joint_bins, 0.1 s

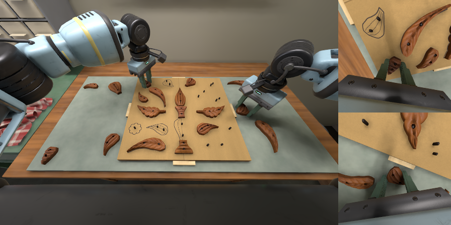R joints 135 59 -103 112 -86 84 -72, 484 -299 28, 1 1 -100, 82 57 1, 42. L joints 126 17 -91 67 92 -90 -70, 627 103 41, 1 -1 -100, -86 50 -1, 31. Torso joints 297. Base. Head 0 55. Camera 216 0 387, 58 0 -82, 0 -100 0

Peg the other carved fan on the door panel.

128 128 128 128 128 128 128 74 130 128 129 128 129 126 128 0 128 128 128 128 128 128
